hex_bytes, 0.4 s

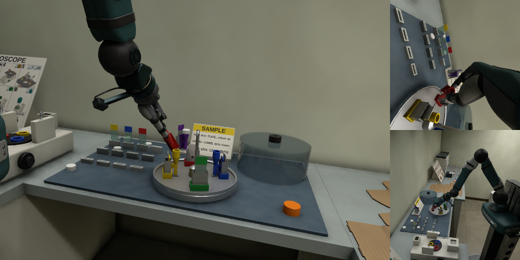R -64 191 677, 50 86 11, -13 -6 99, 5, tips 15 32 124, 16 61 125, 6 44 65. Base. Camera 313, 2 26 97, 100 -7 0

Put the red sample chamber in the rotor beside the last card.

7EE7F485680B7C37EDFFF7FD7E78037F7811806800800800800800800
